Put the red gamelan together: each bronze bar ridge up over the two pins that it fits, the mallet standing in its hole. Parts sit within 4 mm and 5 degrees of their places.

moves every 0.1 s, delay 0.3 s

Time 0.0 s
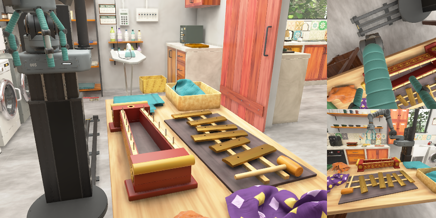C519 R418531424504600500443502582128e395442477

hold
B500500502
B502500508
B504500517
B505500526
B507500534
B509500542
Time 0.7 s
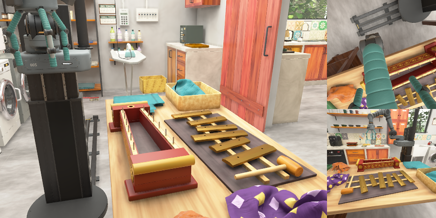C519 R420531424504600500442503582128e395442477

B510499549
B511498555
B513498561
B515497567
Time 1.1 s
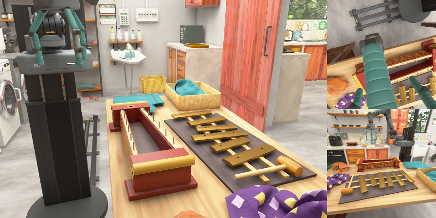C519 R435531428504600500433502575128e404442478

B516496572
B517495576
B517494579
B518493581
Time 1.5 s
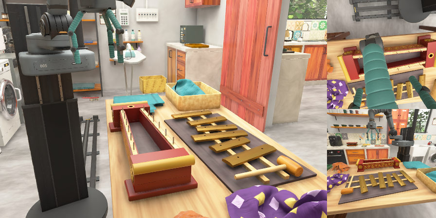C519 R458531438504600501421502561128e417442481

B517491582
B517490583
B516490582
B515488581
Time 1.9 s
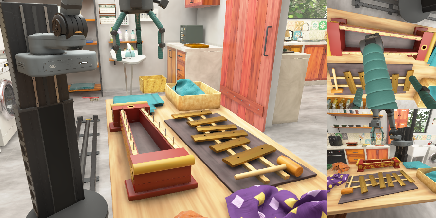C519 R482531456503600502408502540128e432442487

B514488579
B513488575
B510488570
B509488566
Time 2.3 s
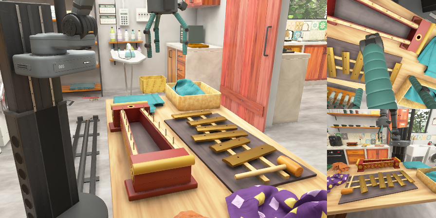C519 R500531479503600502401502516128e444442497

B508489562
B507490555
B505492548
B504493541
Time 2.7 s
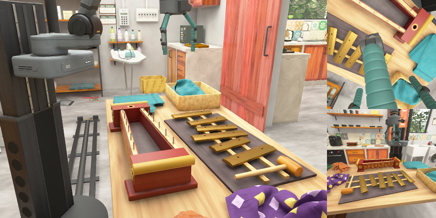C519 R509531503502600503400502493128e452442510

B503494533
B502495524
B501497516
B500499508
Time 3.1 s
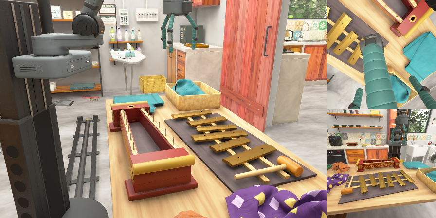C519 R511531516502600503402502481128e453442516

hold
hold
hold
hold
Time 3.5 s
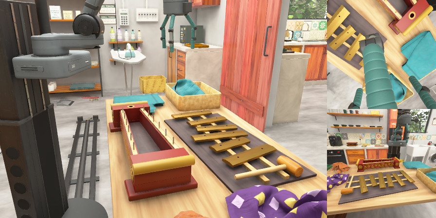C519 R511531521502600503403502477128e453442519

R500501499
R501503498502499500500
R503507494504497500500
R506511489506496500500e509505492
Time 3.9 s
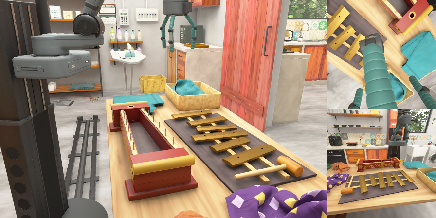C519 R511531521502600503403503477128e453442518

R508515485508495499500e512507490
R511518481510494497500e513508483
R512520475511493495500e513509477
R514521467511494492500e512510473
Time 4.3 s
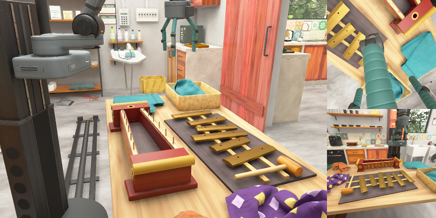C519 R513536517502599512404505472128e457444515

R514521461510495489500e509512469
R513521455508497486500e505513466
R511521449506498484500e501514464
R507521444503499483500e497514464
